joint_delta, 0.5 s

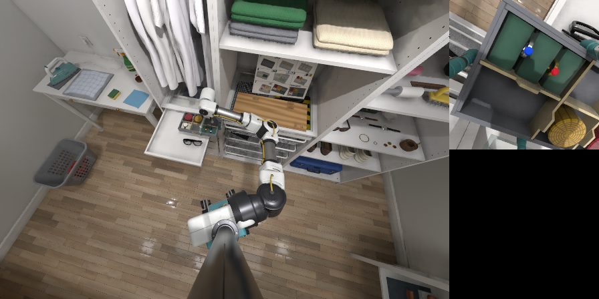R joints 71 31 -66 98 75 -103 4, 612 -110 109, 2 5 -100, 53 85 5, 155, tips 0 -73 203, 79 41 200, -80 41 199. Torso joints 417. Base. Camera 43 -27 1027, 37 -12 -92, -33 -95 0

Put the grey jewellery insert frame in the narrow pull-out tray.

R539333463276458541451471t500489497i494501499m507502500 B500500500
